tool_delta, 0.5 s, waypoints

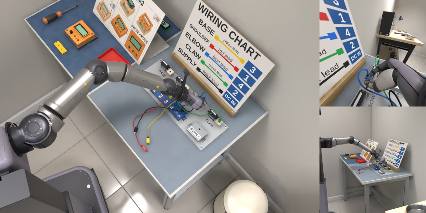R 215 1205 590, 51 76 41, 64 -2 -76, 3, tips 13 28 104, 13 50 105, 6 37 56, -8 35 50. Base. Camera 1286, 2 91 42, 100 -2 0

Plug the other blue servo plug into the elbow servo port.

R486500514497515501497t501504499i501496499m500500500r500501499 B500500500
